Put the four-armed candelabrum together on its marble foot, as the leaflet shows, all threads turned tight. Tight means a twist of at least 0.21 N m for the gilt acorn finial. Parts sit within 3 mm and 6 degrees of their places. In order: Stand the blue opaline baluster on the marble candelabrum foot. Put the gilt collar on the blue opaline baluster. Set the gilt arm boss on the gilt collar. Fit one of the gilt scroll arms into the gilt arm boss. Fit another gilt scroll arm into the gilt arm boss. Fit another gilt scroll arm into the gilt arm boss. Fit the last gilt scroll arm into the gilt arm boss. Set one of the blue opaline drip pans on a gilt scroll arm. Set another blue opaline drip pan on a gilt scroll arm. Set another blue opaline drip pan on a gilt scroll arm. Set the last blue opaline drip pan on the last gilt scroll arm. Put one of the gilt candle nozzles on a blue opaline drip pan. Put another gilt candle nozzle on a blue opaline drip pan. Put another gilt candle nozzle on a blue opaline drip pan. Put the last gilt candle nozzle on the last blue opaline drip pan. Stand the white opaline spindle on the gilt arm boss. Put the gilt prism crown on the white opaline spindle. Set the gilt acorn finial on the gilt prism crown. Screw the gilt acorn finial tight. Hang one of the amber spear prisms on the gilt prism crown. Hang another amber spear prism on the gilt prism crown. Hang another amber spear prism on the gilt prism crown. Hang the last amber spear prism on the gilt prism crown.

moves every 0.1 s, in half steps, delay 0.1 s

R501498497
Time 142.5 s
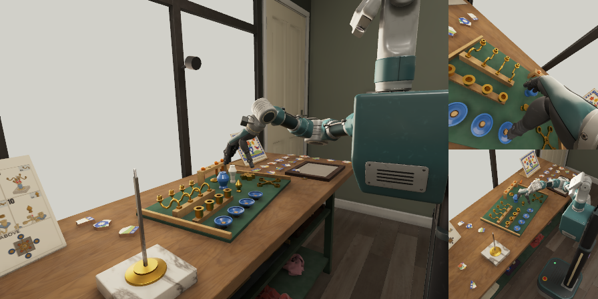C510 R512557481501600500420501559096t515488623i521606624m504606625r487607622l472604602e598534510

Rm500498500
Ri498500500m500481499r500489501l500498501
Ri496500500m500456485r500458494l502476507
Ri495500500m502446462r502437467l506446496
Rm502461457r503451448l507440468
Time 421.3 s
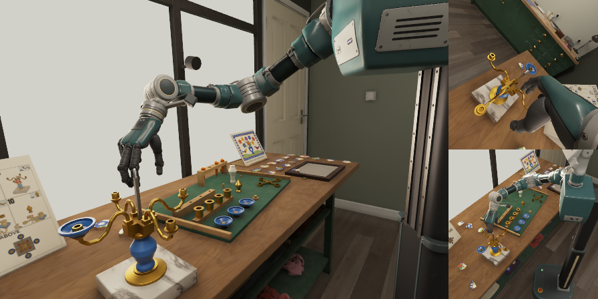C510 R457541398501600503464503407073t515503624i524591625m506590625r490540566l479539559e528493471

R559520587499472498500
R562522583500472500500
R562524580500472500500
R565526581500472500500e553484545
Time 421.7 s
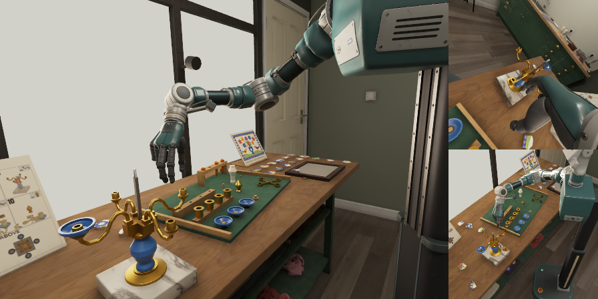C510 R470545417501600502484502401073t515503624i524591625m506590625r490540566l479539559e541492483

R565526581500472500500
R566526578500472500500
R569528575499472498500
R570532574501472497500
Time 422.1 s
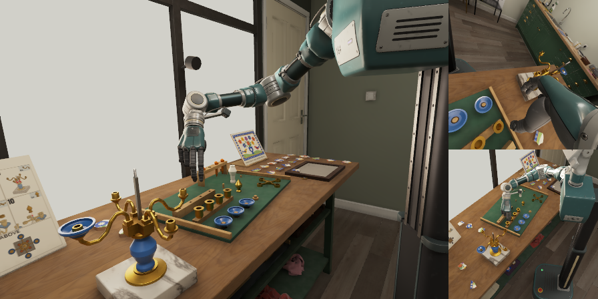C510 R484551434500600502505502400073t515503624i524591625m506590625r490540566l479539559e553488491

R570534574502472499500
R571536571500472500500
R572538568500472500500
R572544564500472500500
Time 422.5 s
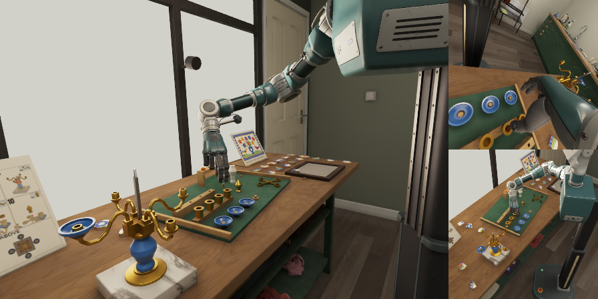C510 R500558450500600501526501403073t515503624i524591625m506590625r490540566l479539559e564485495

R570550560500472500500
R564562552500474500500e521496505
R556574543500480500500
R541574531500486500500
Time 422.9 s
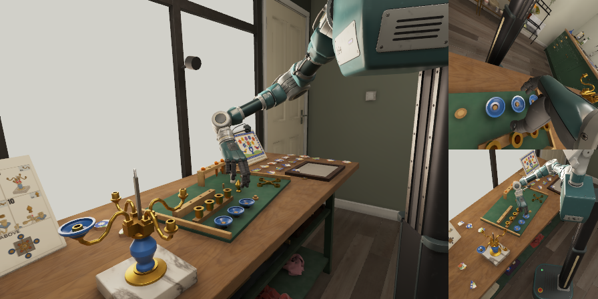C510 R514571463500600500544500410073t515503624i524591625m506590625r490540566l479539559e569485496

R524564515502492499500
R511544503
R504520498
R501502497500500500500
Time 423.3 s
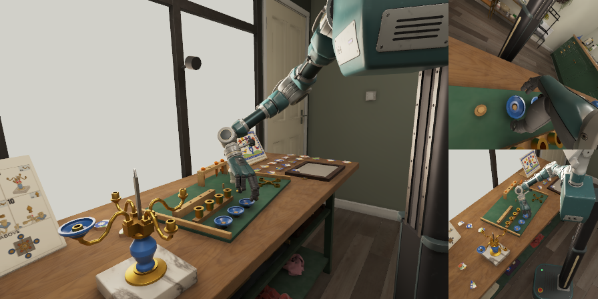C510 R519583466500600501548500413073t515503624i524591625m506590625r490540566l479539559e569489494

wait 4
R501498497
hold
R501498497
hold
hold
R501510497
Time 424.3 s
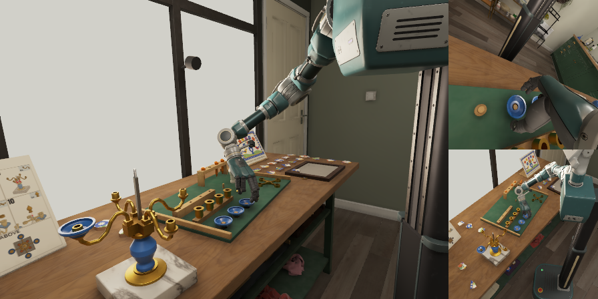C510 R519583466500600500548500413073t515503624i524591625m506590625r490540566l479539559e569489494

R500522496
R502524495
R503520496
R502512499
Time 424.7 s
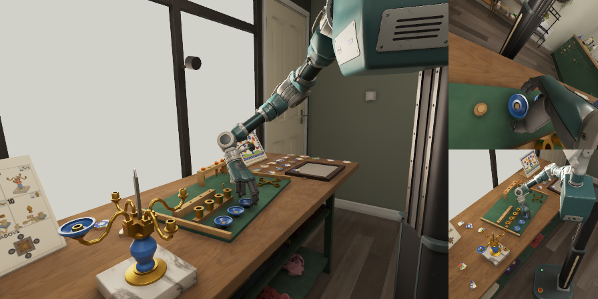C510 R518587466500600500548500413073t515503624i524591625m506590625r490540566l479539559e567492492

hold
hold
hold
Rt500506500i500494500m500494500
Rt500511500i500489500m500489500
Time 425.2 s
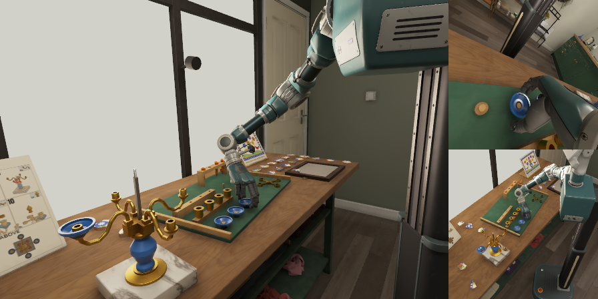C510 R518588466500600500548500413070t515504624i524589625m506589625r490540566l479539559e567492492

Rt500512500i500488500m500488500
Rt500501500i500499500m500499500
Rt500505500i499498500m500499500r500500499l500500499
Rt500511499i499496500m500496499r500500497l500500497
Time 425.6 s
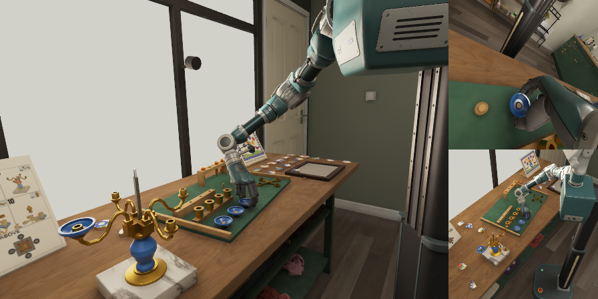C510 R518588466500600500548500413054t515512625i524581625m506581625r490540566l479539559e567492492

Rt500515498i499492499m500493498
Rr500500497l501500497
Rt501514498i499491499m500492499r500500497
Rl501501498
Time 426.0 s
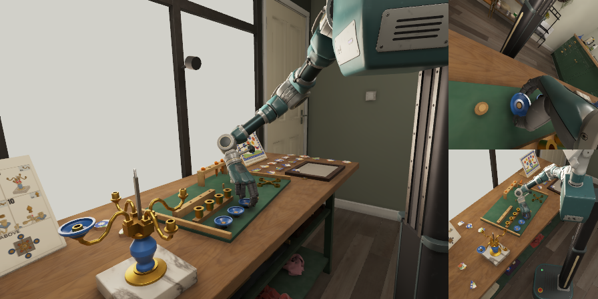C510 R518588466500600500548500413050t515515624i524580625m506580625r490540562l479540555e567492492

Rr500500497l500500498
Rl500500498
Rr500501497l500500498
R501484497
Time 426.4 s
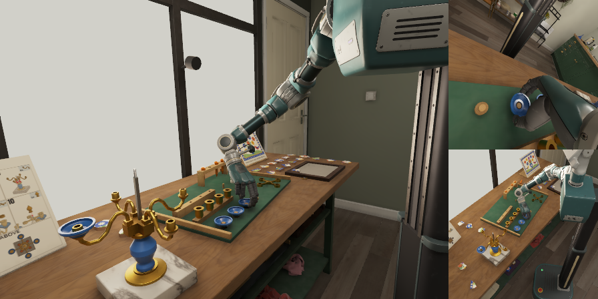C510 R518588466500600500548500413050t515514624i524579625m506579625r490540559l479540553e567492492

R501462497500502500500
R491438491500508500500r500501499l500501499
R474422480500520500500
R457422466500530500500
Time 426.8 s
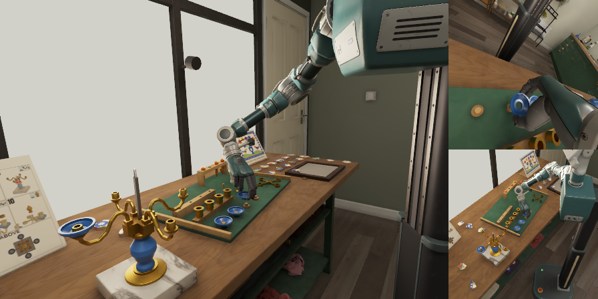C510 R516576464501600500542500409050t515514624i524579625m506579625r490541557l478541552e570487495

R446432458500534500500r499501499l500501499
R444444450497536499500e486490503
R443450444497538499500
R446454440500538500500
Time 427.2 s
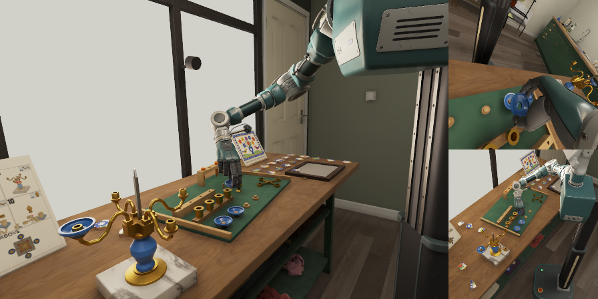C510 R503564454501600500516500401050t515514624i524579625m506579625r490542556l478542551e567484496

R447458438500538500500
R450460434498538501500
R451460428498538501500
R455460427498538501500
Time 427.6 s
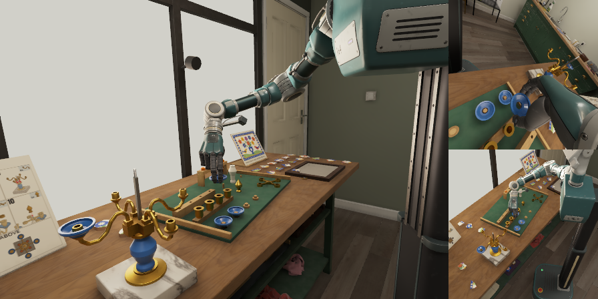C510 R492555441501600499488500401050t515514624i524579625m506579625r490542556l478542551e563486495

R457462426498538501500
R462466423500538500500
R464466419500538500500
R468468417498538501500
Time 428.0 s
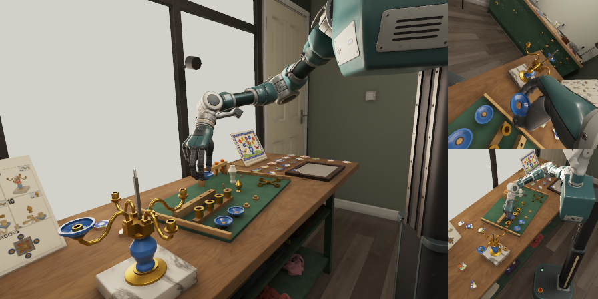C510 R482548425501600499461500408050t515514624i524579625m506579625r490542556l478542551e556489492

R470470416498538501500
R474474412498538501500
R479480405500536500500
R485490411501530502500e458532454
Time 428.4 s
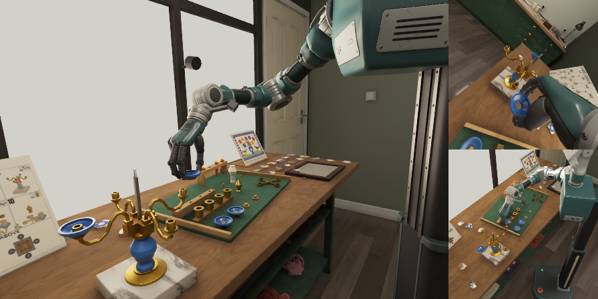C510 R476542406500600499438499422050t515514624i524579625m506579625r490542556l478542551e547495484

R490500429501518502500
R496506454
hold
R503500496498500501500
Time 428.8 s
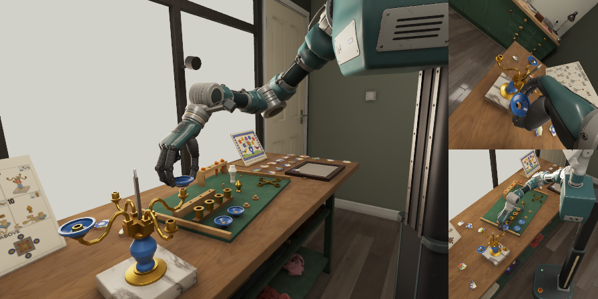C510 R474543396499600499432499427050t515514624i524579625m506579625r490542556l478542551e542499478

hold
R503500496
R502504495
R506508495501500502500
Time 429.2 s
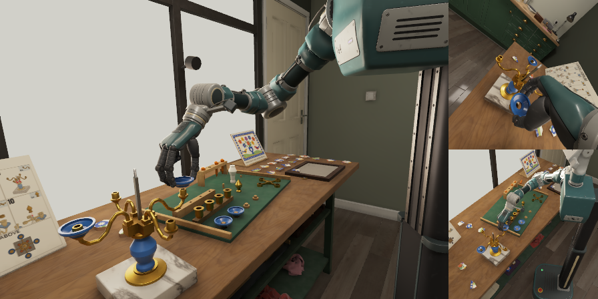C510 R474543396499600498432498427050t515514624i524579625m506579625r490542556l478542551e542499478

R507512496
R504516498
R501518497
R501518497
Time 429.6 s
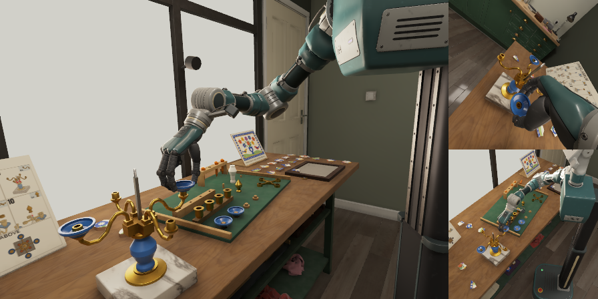C510 R474546395498600499432498427050t515514624i524579625m506579625r490542556l478542551e543501477

R501514497
hold
hold
hold
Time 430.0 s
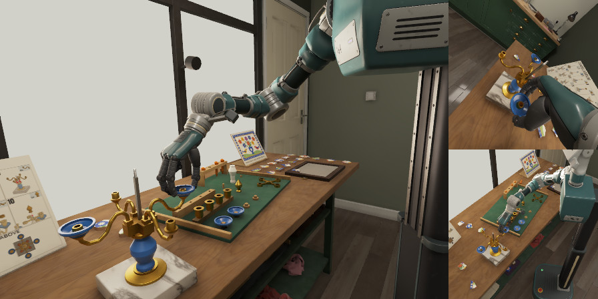C510 R474548395498600499432498427050t515514624i524579625m506579625r490542556l478542551e544501477

hold
Rt501507499i500496499m500496499
Rt499500500i500499500m500499500
Rt500499500i500501500m500501500
Rt500499500i500502500m500502500
Rt500499500i500503500m500503500
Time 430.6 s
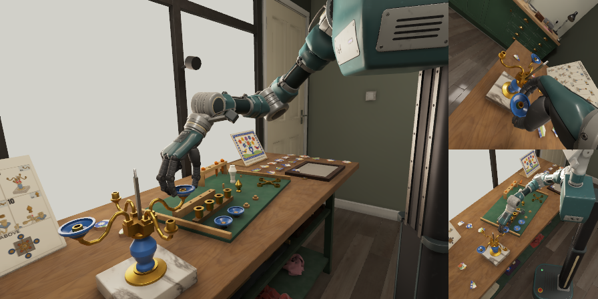C510 R474548395498600499432498427054t515512624i524581625m506581625r490542556l478542551e544501477

Rt500498500i500503500m500503500
Rt500492500i500508500m500508500r500500503l500499503
Rr500499504
Rm500505500r501497504l501498506
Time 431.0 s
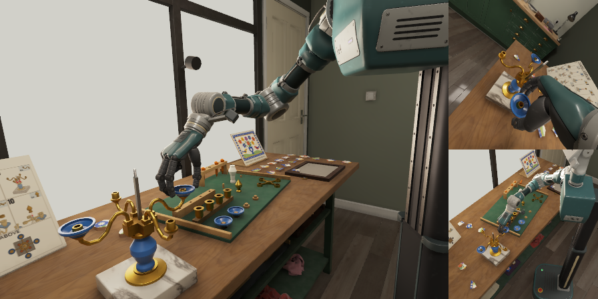C510 R474548395498600499432498427067t515506624i524588625m506588625r490542559l478541553e544501477

Rr500499505l501499503
Rr500500504l500500503
Rr500501503l500500502
Rr500500502
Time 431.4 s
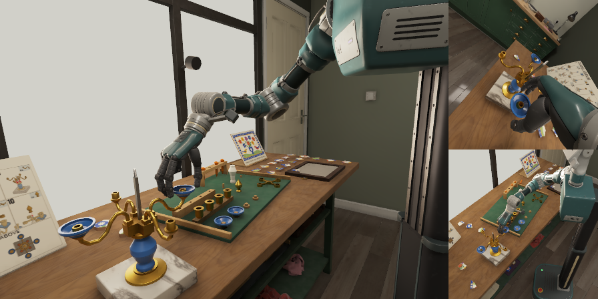C510 R474548395498600499432498427071t515504624i524590625m506590625r490540564l478540558e544501477

Rr500500502
Rl501500501
hold
Rl500499501
R502486499t500499500i500501500m500501500l500499501
R504462500
R513448516500508500500
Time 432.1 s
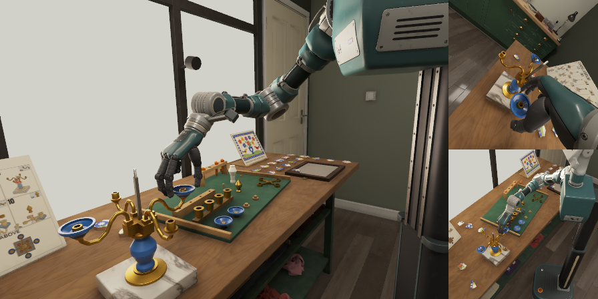C510 R474546396498600499432498427072t515504624i524590625m506590625r490540566l479539560e543500478

R530454545500518500500
R544480567502524499500
R550510578502528499500
R550534578501532497500
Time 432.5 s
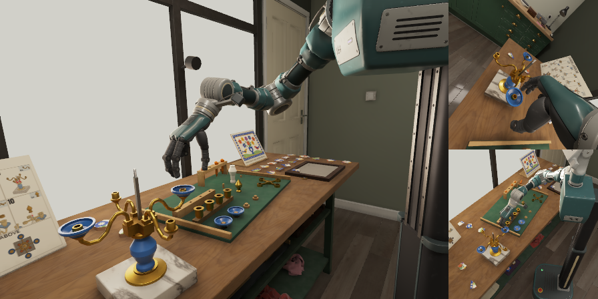C510 R481539406498600499422498437072t515503624i524590625m506590625r490540566l479539560e555496487

R548548574501534497500
R546554571502532499500
R546556571502532499500
R546558571502532499500
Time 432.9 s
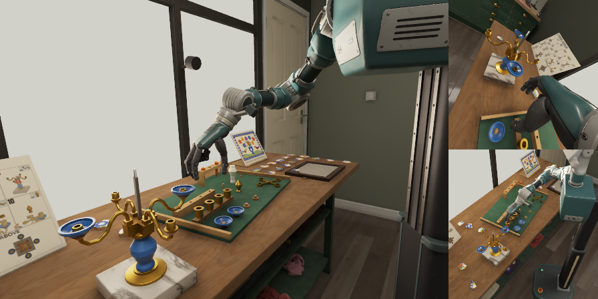C510 R492550423499600500409499458072t515503624i524590625m506590625r490540566l479539560e573492493

R545560569502532499500
R542564566502532499500
R541566565502532499500e546486505
R537572557502532499500e538496500
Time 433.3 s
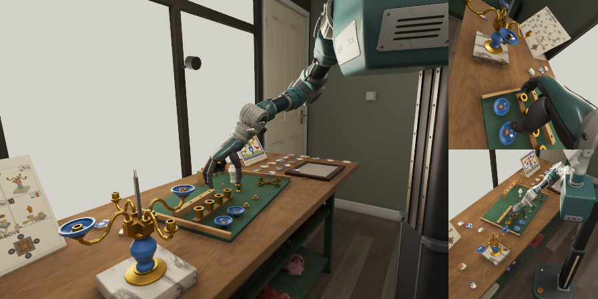C510 R501563438500600501402500481072t515503624i524590625m506590625r490540566l479539560e585489495

R532578549500530500500
R525574534500524500500
R516562518502514499500
R505542504
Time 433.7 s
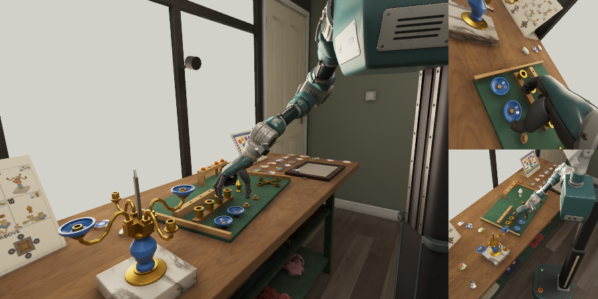C510 R507579448501600501400501501072t515503624i524590625m506590625r490540566l479539560e590493492

R502518499
hold
R501498497500500500500
hold
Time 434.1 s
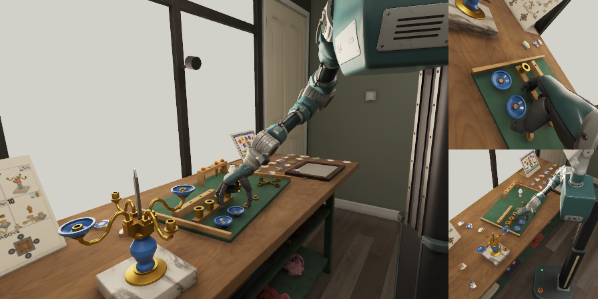C510 R508583448501600501400501502072t515503624i524590625m506590625r490540566l479539560e590495491

R501504497
R502516499
R502522499
R501522497
R501516497
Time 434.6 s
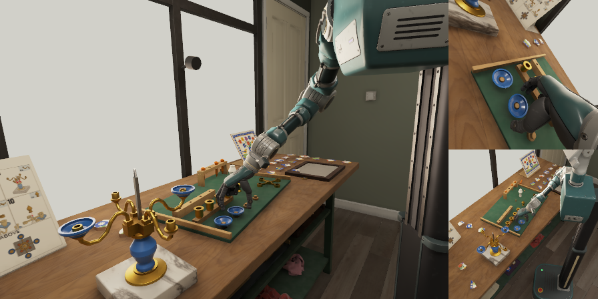C510 R508586448501600501400501502072t515503624i524590625m506590625r490540566l479539560e590497489

hold
hold
hold
Rt500506500i500493500m500494500
Rt500512500i500488500m500489500
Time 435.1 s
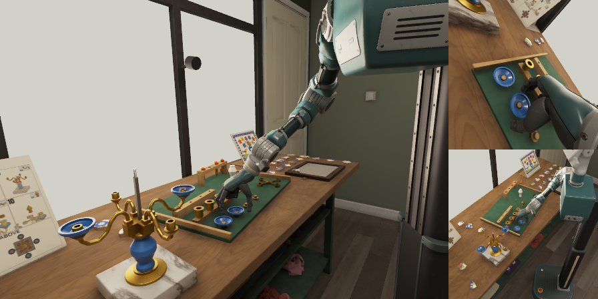C510 R508588448501600501400501502072t515503624i524590625m506590625r490540566l479539560e590498489

Rt500512500i500487500m500488500
Rt500502500i500499500m500499500
Rt500506500i499498500m500498499r500500499l500501499
Rt501512499i499496500m500496499r500500497l501500497
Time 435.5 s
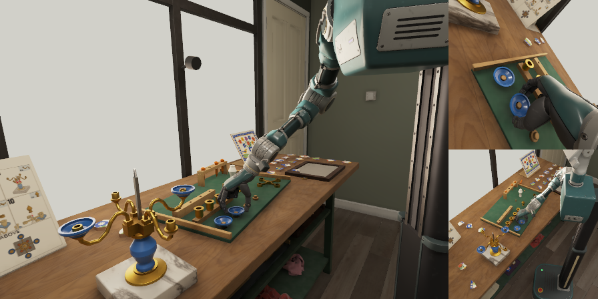C510 R508588448501600501400501502054t515512624i524580625m506582625r490540566l479539559e590498489

Rt501514499i499493500m500494499l501500497
Rt501514498i500491499m500492499r500500497l501501497
Rm500491499r500500497l501500497
Rt501514498r500500497l500500498
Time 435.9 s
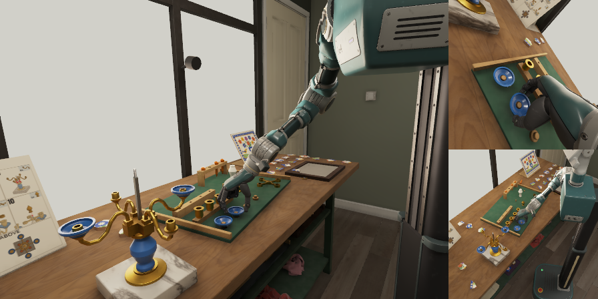C510 R508588448501600501400501502050t515514624i524579625m506580625r490540562l479540555e590498489

Ri499492499m500493499r500500497l500500498
hold
Rt501515498r500501497l500501498
R501488497
R501464497
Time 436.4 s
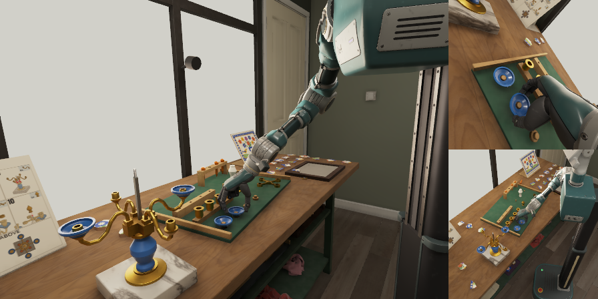C510 R508588448501600501400501502050t515514624i524579625m506579625r490541558l479540553e590498489

R502438490r500501499l500501499
R502418478
R504412460
R502418440r499501499l500501499
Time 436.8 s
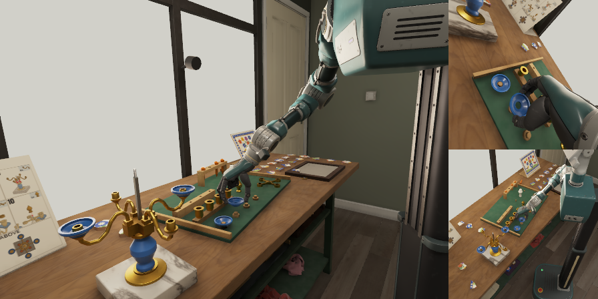C510 R508574445501600501400501502050t515514624i524579625m506579625r490542557l478541552e590491493

R501430425501498502500
R499442412e476538481
R495450408
R490456404502498499500
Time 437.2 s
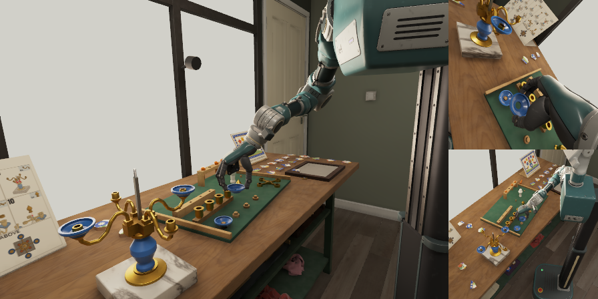C510 R507559429500600501400500501050t515514624i524579625m506579625r490542556l478542551e585500488

R487462403
R482466401500498500500
R478468403
R476470402501498502500e435556419
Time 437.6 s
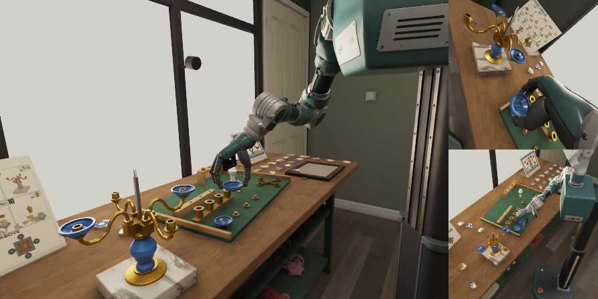C510 R503551408500600502400500500050t515514624i524579625m506579625r490542556l478542551e574516473

R471474402e430548415
R470476403e430540410
R465478403500498500500e431530407
R461478405e434520408
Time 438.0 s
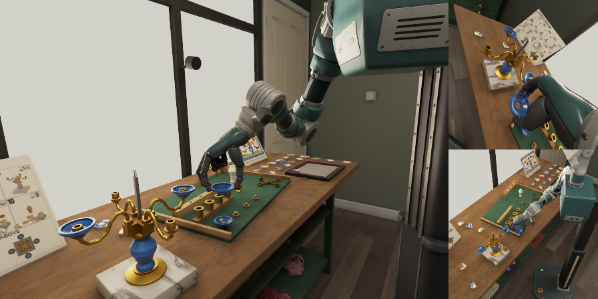C510 R496546388500600502400500499050t515514624i524579625m506579625r490542556l478542551e558525453

R458480407e437510409
R456482408501498502500e437502411
R451486411e442494415
R446492413e446488418
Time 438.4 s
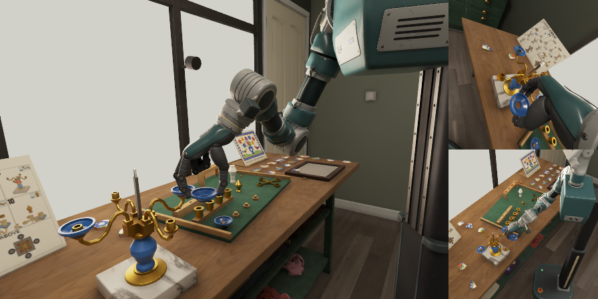C510 R486542368499600503400499497050t515514624i524579625m506579625r490542556l478542551e544526434

R449500425
R462508445
R478508466
R491504487
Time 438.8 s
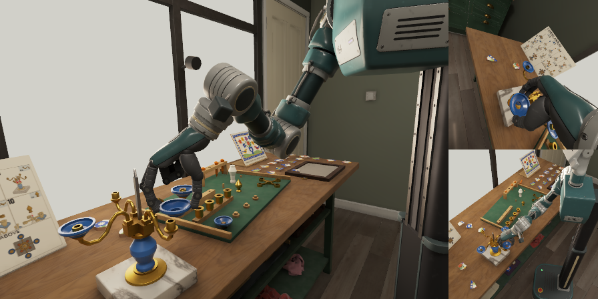C510 R476542354499600503400499497050t515514624i524579625m506579625r490542556l478542551e537524422

hold
hold
R503500501
hold
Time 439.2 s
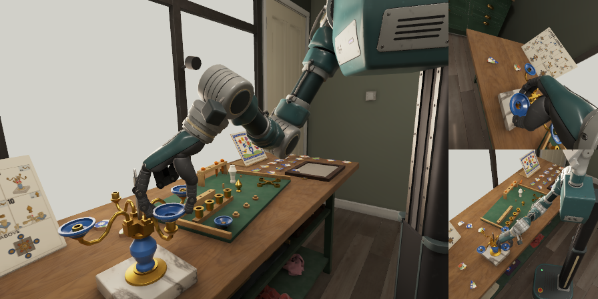C510 R475543354499600503400499497050t515514624i524579625m506579625r490542556l478542551e537524422

hold
R503500501
hold
hold
R504500498
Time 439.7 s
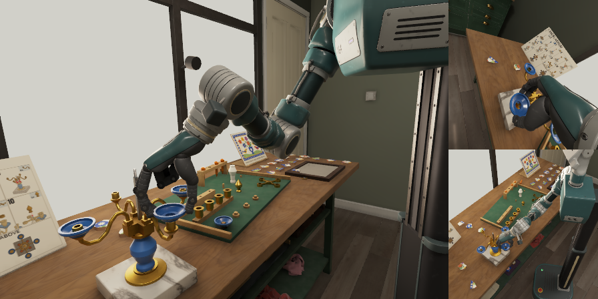C510 R475543354499600503400499497050t515514624i524579625m506579625r490542556l478542551e537524422

hold
hold
R502506499501500502500
R500512500
R502516499
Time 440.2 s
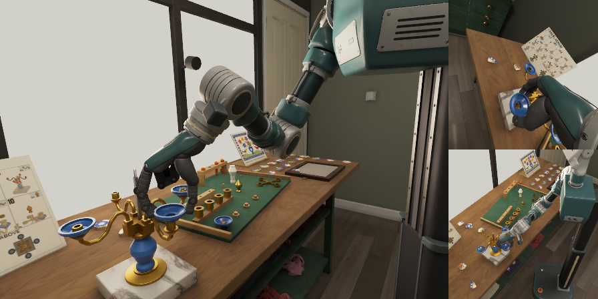C510 R475544354498600503400498497050t515514624i524579625m506579625r490542556l478542551e538524423

R501516497
R501516497
R502514499502500499500
R504510498
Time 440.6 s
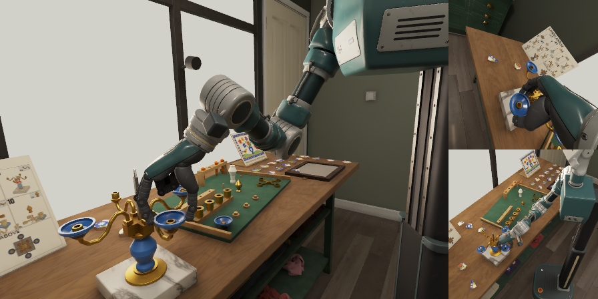C510 R475547354498600504400498497050t515514624i524579625m506579625r490542556l478542551e539524423

hold
R502500499
hold
Rt500511499i499494500m500495499
Rt500504500i500498500m500498500
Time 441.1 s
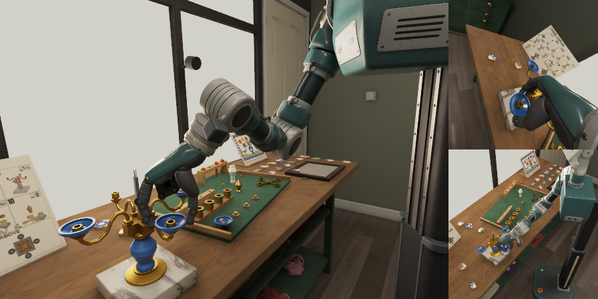C510 R475548354498600504400498497052t515513625i524579626m506580626r490542556l478542551e539525423

Rt500499500i500501500m500501500
Rt500499500i500501500m500501500
Rt500499500i500502500m500502500
Rt500498500i500503500m500502500
Rt500495500i500506500m500505500r500499501l500499501
Rt500492500i500508500m500508500r501497503l501498504
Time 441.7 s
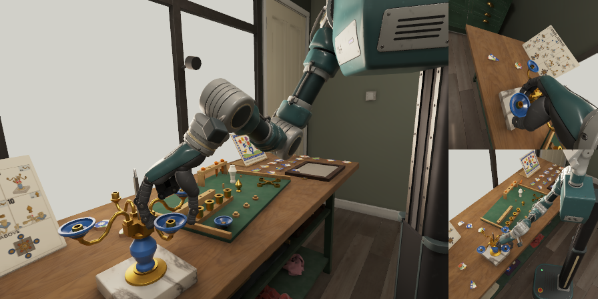C510 R475548354498600504400499497057t515511625i524582626m506582626r490542556l478542551e539525423

Rr500499506l500499503
Rr500499505l501498505
Rl500500503
Rr500500502l500500503
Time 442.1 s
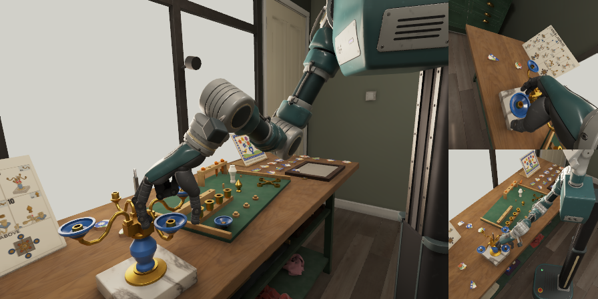C510 R475548354498600504400499497071t515504625i524589626m506590626r490540562l478540556e539525423

Rr500500502l500500502
Rr500500502
Rr500500502
R502496499t500499500i499501500m500501500r500500502l501500501
R503474501
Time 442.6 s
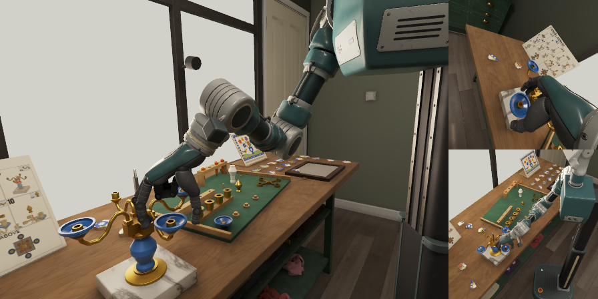C510 R475548354498600504400499497072t515503625i524590626m506590626r490540565l478540559e539525423

R504450507i500501500
R512444536500506500500l500499501e491492521
R520450568500510500500e503498544
R525470591500514500500e519504558
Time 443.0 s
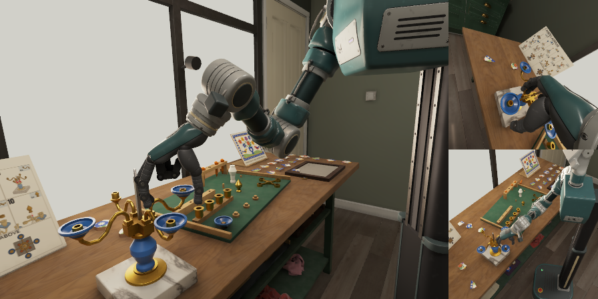C510 R477537362498600504400498501073t515503625i524590626m506591626r490540566l479539560e538524427

R529488598499516498500e533508566
R530502600499518498500e542508571
R529510598500518500500e549506572
R528518596502518499500e556502572
